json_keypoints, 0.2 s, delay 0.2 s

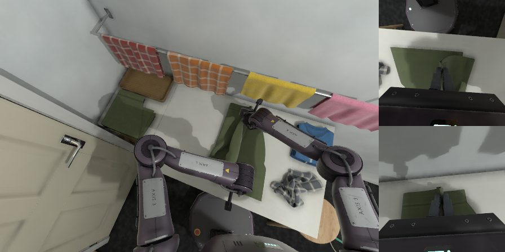R 692 -121 73, 59 -21 -78, -34 -94 0, 6. L 295 22 147, 0 1 -100, 34 94 1, 4. Base. Camera 288 127 988, 32 10 -94, 5 -99 -9
{"right": {"points": [621.2, -95.9, 166.4, 696.9, -108.9, 73.3, 688.0, -133.5, 73.2]}, "left": {"points": [294.6, 21.6, 267.5, 299.1, 33.7, 147.6, 290.9, 10.9, 147.4]}, "base": [0.0, 0.0, 0.000]}

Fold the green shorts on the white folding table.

{"right": {"points": [622.5, -91.3, 166.1, 698.2, -104.8, 73.0, 689.2, -129.5, 73.0]}, "left": {"points": [295.9, 26.6, 267.1, 299.5, 36.1, 147.1, 292.7, 17.3, 147.1]}, "base": [-0.3, -0.9, 0.001]}
